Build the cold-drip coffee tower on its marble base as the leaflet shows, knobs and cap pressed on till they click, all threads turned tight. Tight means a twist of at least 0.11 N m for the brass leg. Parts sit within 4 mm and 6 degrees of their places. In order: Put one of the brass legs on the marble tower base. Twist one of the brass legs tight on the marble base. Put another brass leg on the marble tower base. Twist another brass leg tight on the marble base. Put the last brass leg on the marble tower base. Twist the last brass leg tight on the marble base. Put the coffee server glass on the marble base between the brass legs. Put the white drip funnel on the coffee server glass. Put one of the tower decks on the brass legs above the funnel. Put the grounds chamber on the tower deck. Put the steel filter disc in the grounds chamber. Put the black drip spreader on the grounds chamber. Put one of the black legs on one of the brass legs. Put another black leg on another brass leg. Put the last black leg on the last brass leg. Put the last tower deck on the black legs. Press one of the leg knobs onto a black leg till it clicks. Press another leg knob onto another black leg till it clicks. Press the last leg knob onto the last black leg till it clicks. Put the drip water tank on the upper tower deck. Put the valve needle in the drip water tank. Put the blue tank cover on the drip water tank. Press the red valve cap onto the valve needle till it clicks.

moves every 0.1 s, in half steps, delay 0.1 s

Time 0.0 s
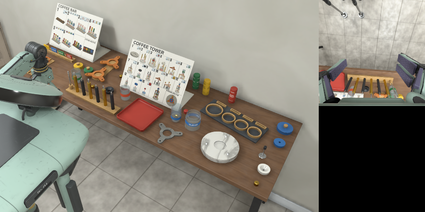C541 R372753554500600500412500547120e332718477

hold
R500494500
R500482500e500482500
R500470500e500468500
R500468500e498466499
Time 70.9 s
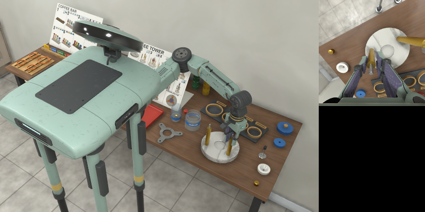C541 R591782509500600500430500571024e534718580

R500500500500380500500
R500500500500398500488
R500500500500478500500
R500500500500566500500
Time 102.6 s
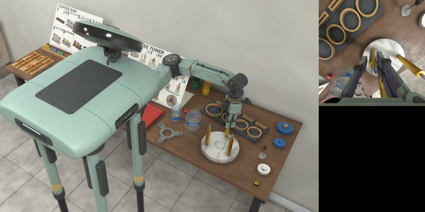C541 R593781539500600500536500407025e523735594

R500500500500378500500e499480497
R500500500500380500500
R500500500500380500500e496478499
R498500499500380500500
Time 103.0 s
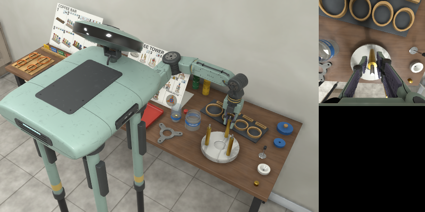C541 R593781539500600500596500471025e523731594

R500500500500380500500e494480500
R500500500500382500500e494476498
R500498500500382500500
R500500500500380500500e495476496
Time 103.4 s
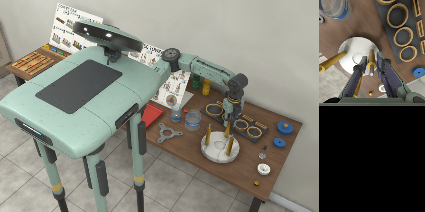C541 R593781539500600500583500556025e522727593

R500500500500380500500
R500500500498380499500e493472496
R500500500500380500500
R500498500500380500500e494470494
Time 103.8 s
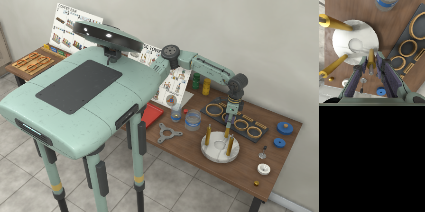C541 R593781539500600500519500598025e521722593

R500500500500380500500
R500500500500382500500e498494499
R500500500500382500500
R502500501500380500500e500500500
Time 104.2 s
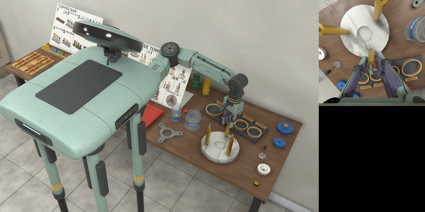C541 R593781539500600500428500569025e520718591

R500500500500378500500e501508503
R500500500500382500500
R500500500500396500488
R500500500500480500500e498494499
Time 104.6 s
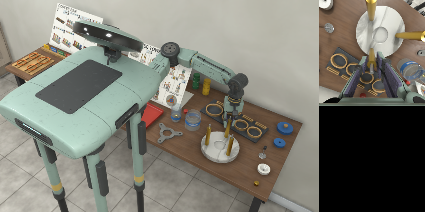C541 R593781539500600500400500499025e520718591

R500500500500568500500
R500500500500612500500e504528508
R500500500500620500500
R498500499500622500493e504526506
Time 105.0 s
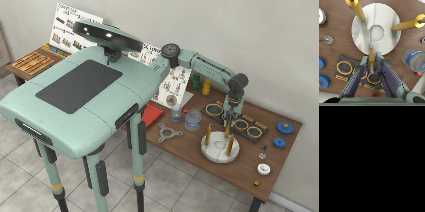C541 R594781539500600500416500555019e521722592

R498500499500618500500
R498500499500620500500e503524505
R497500501500620500500
R497500501499620502500e503520503
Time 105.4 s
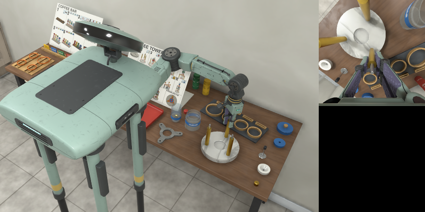C541 R594781539500600500478500598019e522726593

R497500501499620502500
R497500503500620500500e504518501
R497500503500620500500
R497500503500620500500e504520501
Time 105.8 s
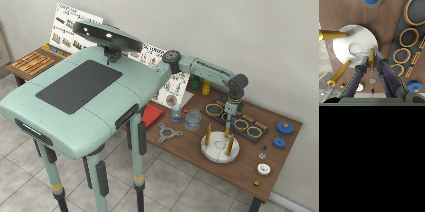C541 R594781538500600500563500578019e523731594

R499500504502620501500
R499500504502618501500e504514499
R499500504500618500500
R499500504500618500500e502514501
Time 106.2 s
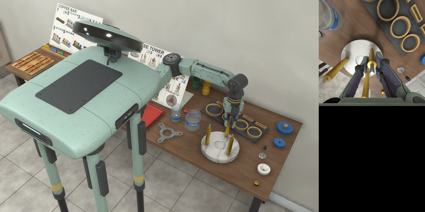C541 R593781538500600500599500489019e523736594

R501500504502620501500
R501500504502622501500e503494497
R501500504502618501500e493476502
R501500504500620500500e496484501
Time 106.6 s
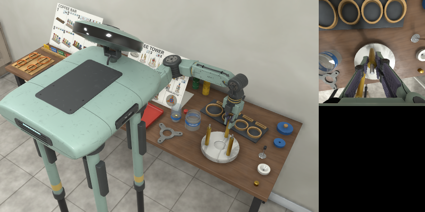C541 R593781539500600500562500422018e524737594

R501500503500618500500
R501500503500618500500e502514501
R501500503501614498500
R501500503501572498500
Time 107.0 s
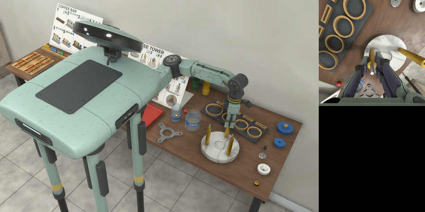C541 R593782539500600500470500405018e524738594

R501500503500526500500
hold
hold
R499500502500450500510e498486499
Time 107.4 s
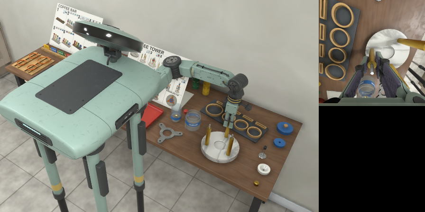C541 R593782539500600500459500409018e524738594

R499500502500400500506
R499500502502380501500e496482501
R500500500500376500500
R501500498500378500500e496482501
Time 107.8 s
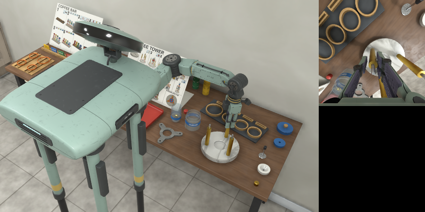C541 R593782539500600500527500404025e523736594

R501500498500382500500
R500500500500382500500e496478499
R500500500500382500500
R500500500500378500500e496480499
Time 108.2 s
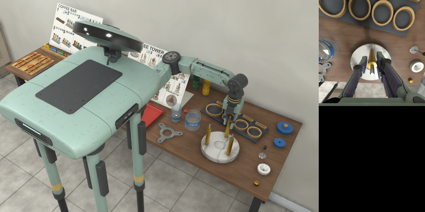C541 R593782539500600500596500471025e522731594

R500500500500382500500
R500500500500382500500e494478498
R500500500500378500500
R500500500500378500500e495474496
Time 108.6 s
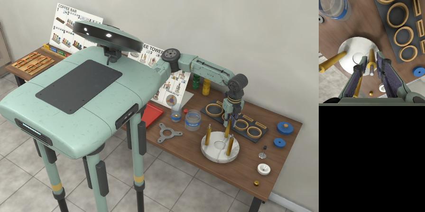C541 R593782539500600500589500546025e522728594

R500498500500380500500
R500498500500380500500e495474496
R500500500500380500500e494468494
R500500500500380500500
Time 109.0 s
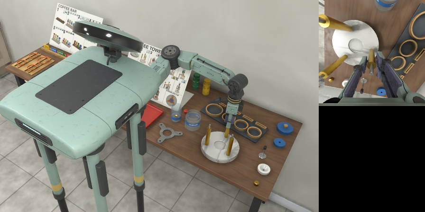C541 R593782539500600500507500600025e521721592

R500500500500382500500e494474494
R502500501500382500500e498494499
R500500500500378500500
R500500500500378500500
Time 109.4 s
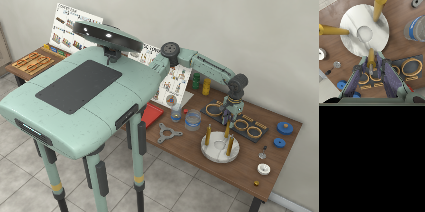C541 R593782539500600500427500569025e520718591

R500500500500380500500e499504502
R500500500501380498500
R500500500500396500488
R500500500500480500500
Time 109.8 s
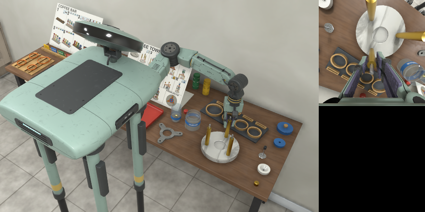C541 R593782539500600500400500499025e520718591

R500500500500568500500e503518505
R500500500500610500500
R500500500500620500500e504528508
R498500499500622500493
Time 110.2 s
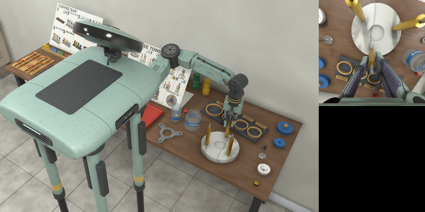C541 R594782539500600500416500554019e521722592

R498500499500620500500e504526506
R497500501499620502500
R497500501499622502500e503524505
R497500501500622500500
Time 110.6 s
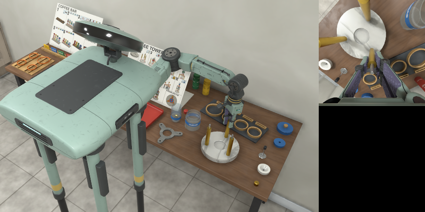C541 R594782539500600500479500598019e522726593

R497500501500618500500e504518501
R497500501500622500500
R497500503500620500500e504518501
R499500504500618500500
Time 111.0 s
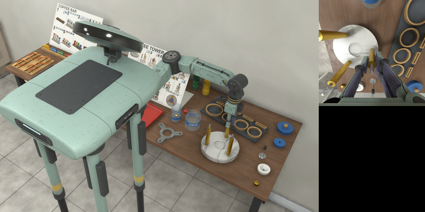C541 R593782538500600500563500577018e522731594

R499500504502618501500e504516499
R499500504502618501500
R499500504502618501500e502512501
R499500504500620500500
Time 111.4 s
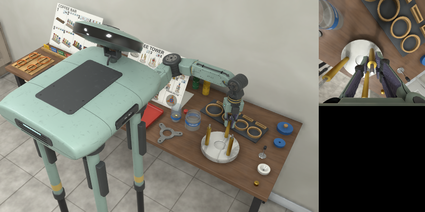C541 R593782538500600500599500489018e523736594

R499500502500622500500e502514501
R501500503500618500500e503504499
R501500503502620501500e496480501
R501500503501620498500e496482501
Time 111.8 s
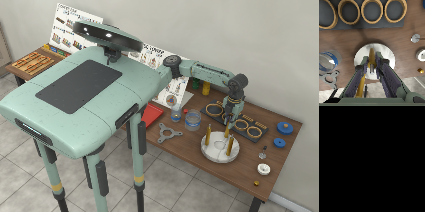C541 R593782539499600499563500422018e524738594

R501502503501620498500
R501502503500620500500e499510502
R499500502500612500500
R499500502500570500500
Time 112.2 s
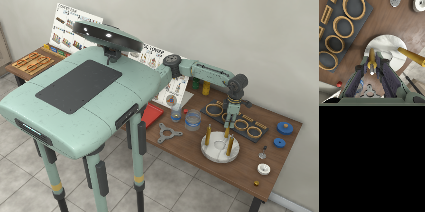C541 R593782539500600500470500404018e524737594

R499500502500528500500
hold
hold
R499500502500448500510e501490498
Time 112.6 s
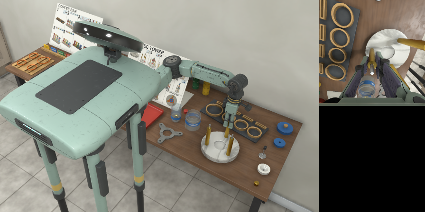C541 R593782539500600500458500409018e524738594

R499500502500398500506
R499500502500380500500e496482501
R500500500500382500500
R501500498500382500500e496482501
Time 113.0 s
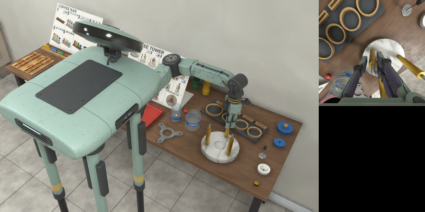C541 R593782539500600500527500404025e523736594

R501500498500382500500
R500500500500382500500e499482497
R500500500500378500500
R500500500500378500500e494478500
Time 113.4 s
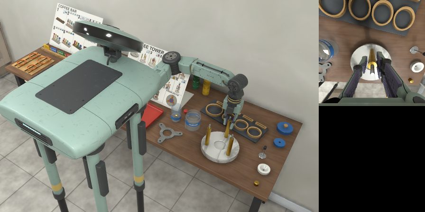C541 R593782539500600500596500471024e522732594

R500500500500382500500
R500500500500382500500e497476497
R500500500500382500500
R500500500500380500500e495476496
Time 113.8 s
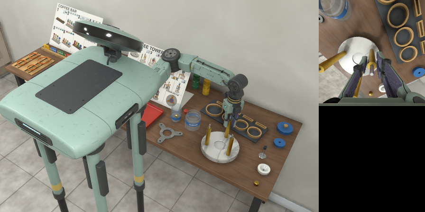C541 R593782539500600500589500546024e522728593

R500500500500380500500
R500500500500382500500e496472494
R500498500500380500500
R500498500500378500500e494470494
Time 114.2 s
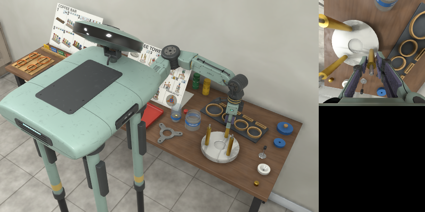C541 R593782539500600500520500598024e521723593

R500500500500378500500
R500500500500380500500e498496499
R500500500500382500500
R502500501500382500500
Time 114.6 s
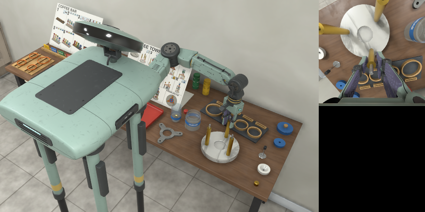C541 R593782539499600500427499568024e520718591

R500500500501380498500e499502502
R500500500501380498500
R500500500500398500485
R500500500500480500500
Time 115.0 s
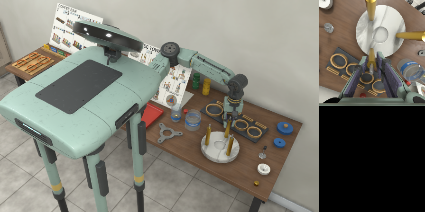C541 R593782539500600500400500491024e520717591

R500500500500568500500e503516505
R500502500500612500500
R500500500500620500500e504526506
R501500498500620500500
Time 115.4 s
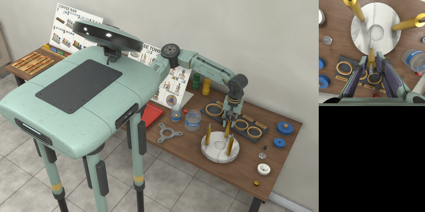C541 R593782539500600500416500554020e521722593

R500500500499622502500e505524504
R497500501499622502500
R497500501500622500500e503524505
R497500501500620500500
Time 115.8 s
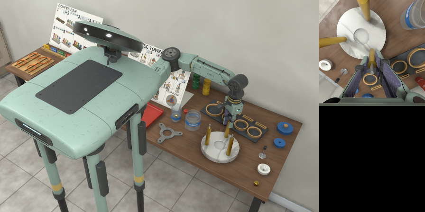C541 R594782538500600500490500599018e522728593

R497500501500620500500e503522503
R497500501500618500500
R497500501500620500500e501516503
R499500504502620501500
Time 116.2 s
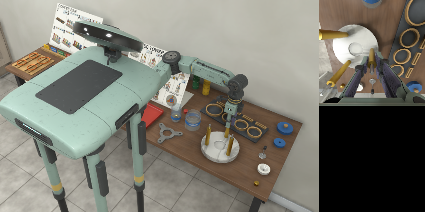C541 R594782538500600499562500578018e523731594

R499500504502620501500e504514499
R499500504500620500500
R499500504500620500500e502514501
R499500504500618500500
